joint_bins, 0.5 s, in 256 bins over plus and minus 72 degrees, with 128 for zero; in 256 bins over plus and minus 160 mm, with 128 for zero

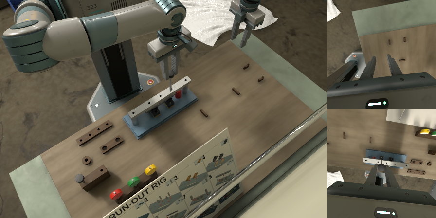R joints 118 6 -96 103 -63 82 -95, 460 88 254, 0 -1 -100, 16 -99 0, 27. L joints 87 85 -71 132 100 -102 -34, 384 445 168, 0 0 -100, 99 15 0, 43. Torso joints 633. Base. Camera 959 -162 977, -46 20 -87, 45 89 -4

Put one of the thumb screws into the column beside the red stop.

129 112 129 119 129 126 134 35 128 128 128 128 128 128 128 85 128 128 128 128
